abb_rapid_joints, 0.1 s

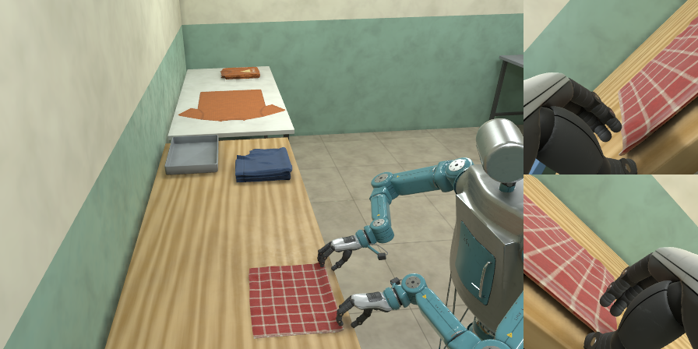R joints 64 44 -79 120 -5 -75 84, 571 -158 32, 47 0 -88, 88 -1 47, 32, tips 15 23 124, 21 70 126, 4 70 126. L joints 65 34 -80 116 -7 -80 83, 572 100 31, 47 0 -88, -88 1 -47, 32, tips 15 -23 124, 21 -70 125, 4 -70 125. Torso joints 218. Base. Camera 890 1010 1018, -7 -88 -46, -100 9 -2
T_ROB_R: MoveAbsJ [64.4,44.4,-79.4,120.0,-5.5,-74.8,84.2], vmax, fine, tool0;
T_ROB_R: g_MoveTo 31.8;
T_ROB_R: Set_thumb [15.3,23.3,124.5];
T_ROB_R: Set_index [20.9,70.3,125.8];
T_ROB_R: Set_middle [4.0,69.8,125.5];
T_ROB_L: MoveAbsJ [65.0,34.0,-80.5,116.0,-6.7,-80.3,82.7], vmax, fine, tool0;
T_ROB_L: g_MoveTo 31.5;
T_ROB_L: Set_thumb [14.9,-23.4,124.2];
T_ROB_L: Set_index [21.1,-70.1,125.3];
T_ROB_L: Set_middle [4.2,-69.8,125.4];
Set_torso [217.6];
Set_base [0.0,0.0,0.0];

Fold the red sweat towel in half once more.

T_ROB_R: g_MoveTo 32.1;
T_ROB_R: Set_thumb [15.3,23.0,124.3];
T_ROB_R: Set_index [21.2,71.1,126.0];
T_ROB_R: Set_middle [4.1,69.9,125.5];
T_ROB_L: MoveAbsJ [65.1,33.9,-80.4,115.9,-6.3,-80.3,82.6], vmax, fine, tool0;
T_ROB_L: g_MoveTo 31.0;
T_ROB_L: Set_thumb [14.8,-23.7,124.1];
T_ROB_L: Set_index [21.5,-70.6,125.2];
T_ROB_L: Set_middle [4.2,-69.9,125.3];
